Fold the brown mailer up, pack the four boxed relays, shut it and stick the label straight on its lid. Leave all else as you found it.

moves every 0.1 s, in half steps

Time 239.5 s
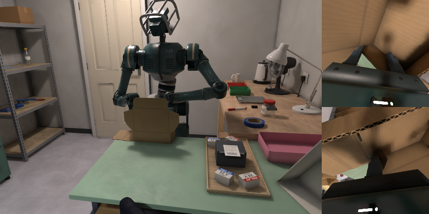C518 R467634533515586450595474484000e424608623 L509630527498574432505568573071e584579561

R498502497504498499500
R449502545508498497500
R417502567521494495500
R413502567533490495500
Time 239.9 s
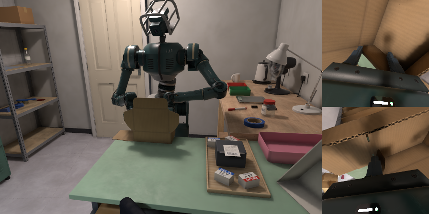C518 R460634539517589458595474484000e419607626 L509630527498573432505568573071e584579561

R420500574535490495500
R432500588533492495500
R449502596528492495500
R468504595524494496500
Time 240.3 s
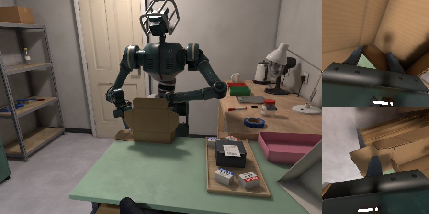C518 R446634557523595481595474484000e407603635 L509630527498574432505568573071e584579561

R501504589515496497500
R537504574
R572506533
R583504489
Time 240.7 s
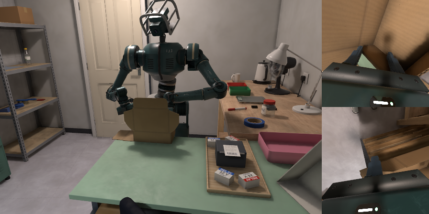C518 R452634572524596487595474484000e408604643 L509630527498574432505568573071e584579561

R538500457
R485500440
R471500430504500499500
R489500425
